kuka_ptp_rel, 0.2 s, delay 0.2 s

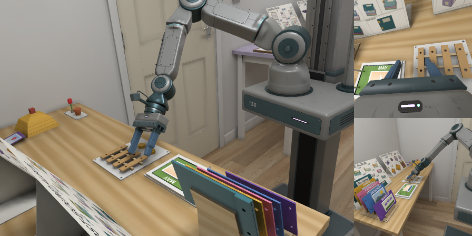R joints -117 -64 -128 114 10 -8 117, 630 -99 56, 67 33 -67, 26 -94 -20, 66. Torso joints 541. Base. Camera 939 646 515, -47 -78 -41, -83 55 -9

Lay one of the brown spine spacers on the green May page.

PTP_REL {A1 0.22, A2 -1.34, A3 0.16, A4 1.16, A5 -1.83, A6 -5.49, A7 -0.96}
